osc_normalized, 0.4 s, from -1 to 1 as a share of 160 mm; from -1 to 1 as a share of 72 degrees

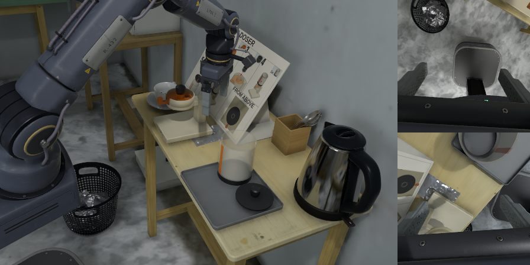R 574 -214 192, 1 0 -100, -94 -33 0, 110. L 414 164 338, 0 0 -100, 0 -100 0, 110. Base. Camera -142 -834 742, 60 56 -57, 71 -70 5

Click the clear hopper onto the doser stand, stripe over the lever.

[-0.077, -0.555, -0.091, -0.002, 0.004, 0.451, -1.00, 0.000, -0.005, 0.001, 0.000, 0.000, 0.000, -1.00, 0.000, 0.000, 0.000]
